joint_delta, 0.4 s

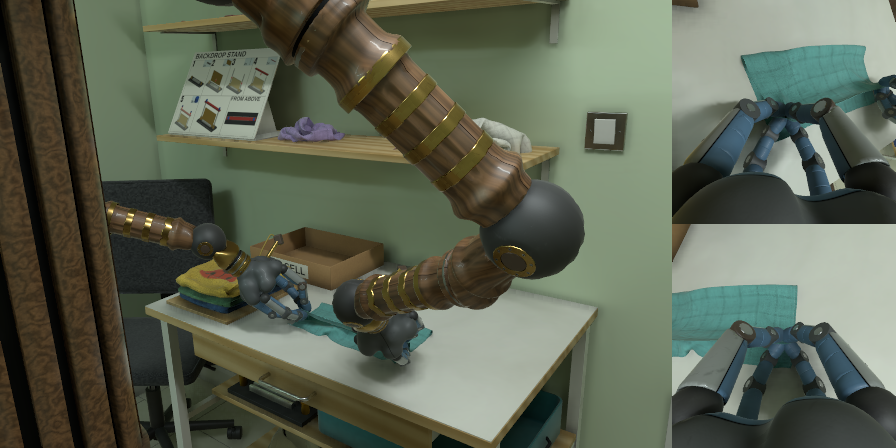R joints 64 50 -141 103 -27 -52 -118, 587 -144 36, 76 16 -63, -40 -65 -65, 3, tips 0 -12 175, 9 -1 174, 0 11 175, -10 1 175. L joints 82 44 -131 100 -156 26 -2, 587 132 37, 55 -47 -69, 35 -63 70, 0, tips 0 12 177, 10 3 176, 0 -7 174, -13 -2 177. Torso joints 521. Base. Camera -357 -725 617, 76 59 -28, 61 -79 -4

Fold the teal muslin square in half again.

R505499493506495495501497t500515490i476501482m500475482r525499481 L523489494504511505470500t500480486i473497480m500524482r531503478 B500500500
